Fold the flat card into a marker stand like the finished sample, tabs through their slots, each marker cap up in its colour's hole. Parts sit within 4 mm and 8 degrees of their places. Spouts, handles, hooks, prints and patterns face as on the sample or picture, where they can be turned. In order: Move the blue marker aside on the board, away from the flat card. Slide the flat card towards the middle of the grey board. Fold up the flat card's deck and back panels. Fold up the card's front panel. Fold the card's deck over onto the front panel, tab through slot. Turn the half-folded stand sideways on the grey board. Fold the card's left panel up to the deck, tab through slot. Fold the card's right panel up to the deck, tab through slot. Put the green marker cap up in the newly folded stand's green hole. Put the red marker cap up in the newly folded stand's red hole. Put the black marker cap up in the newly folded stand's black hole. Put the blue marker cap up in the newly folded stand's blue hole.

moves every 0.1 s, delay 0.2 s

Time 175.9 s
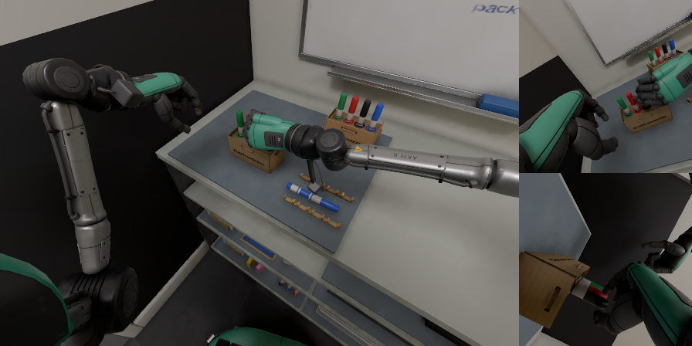C550 R498586362484525596401500484018t515523624i515570626m506543570r490539563l479539558e593547272 L460573349527594519457530415018t515476625i515430626m506457574r490460566l479461560e433599268 E516542

Rm500500502
Rm500500502r500501501
hold
Rm500501501
R501499498
R501499496
R502498492e504493499
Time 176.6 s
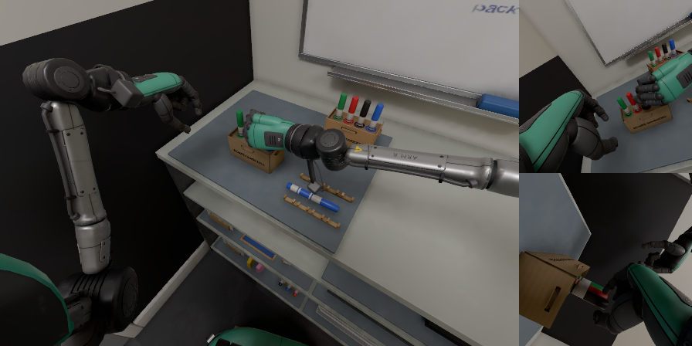C550 R498586362484525596401500484019t515523624i515570626m506543574r490540566l478539559e593547272 L460573349527594519457530415018t515476625i515430626m506457574r490460566l479461560e433599268 E516542

R502497489499501501500
R506498485496506505500
R510500482494511510500
R514501480491516515500
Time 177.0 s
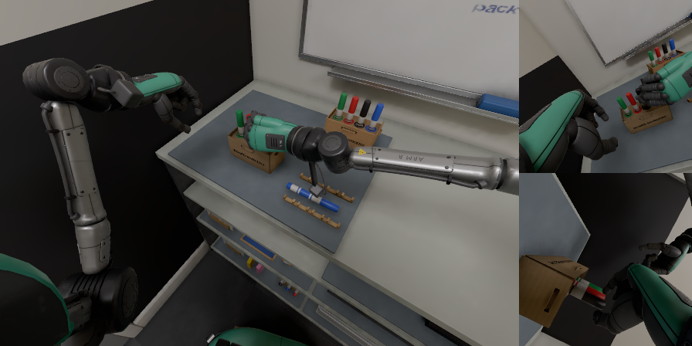C550 R498585359485525596401500484019t515523624i515570626m506544574r490540566l478539559e594545271 L460573349527594519457530415018t515476625i515430626m506457574r490460566l479461560e433599268 E516542

R516502481488521519500
R519503482486525521500e508513490
R520505481485527523500e506516490
R521505482485527523500e505518490
